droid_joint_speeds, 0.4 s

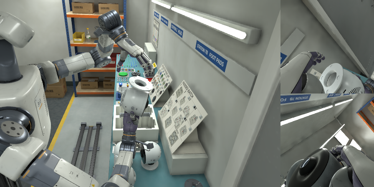R joints 50 21 -86 87 -126 -70 -2, 500 27 476, -4 -7 100, 40 91 8, 96, tips 15 -22 118, 21 115 119, 4 114 122, -13 106 122, -28 107 101. L joints 95 24 -48 103 81 -98 32, 485 18 626, 5 -5 -100, -72 69 -7, 96, tips 15 23 117, 21 -116 117, 4 -117 119, -13 -118 115, -28 -111 97. Torso joints 856. Base. Camera 299 -709 929, 26 85 -47, 96 -27 4

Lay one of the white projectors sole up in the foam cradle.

[0.00, 0.02, 0.00, 0.02, 0.00, -0.01, 0.00, 0.00, 0.000, 0.000, 0.000, 0.000, 0.000, 0.000, 0.000, 0.000, 0.000, 0.000, 0.000, 0.000, 0.000, 0.000, 0.000, 0.01, -0.02, -0.01, 0.00, -0.01, 0.00, 0.02, 0.00, 0.000, 0.000, 0.000, 0.000, 0.000, 0.000, 0.000, 0.000, 0.000, 0.000, 0.000, 0.000, 0.000, 0.000, 0.000, 0.000, 0.032, 0.160, 0.184]
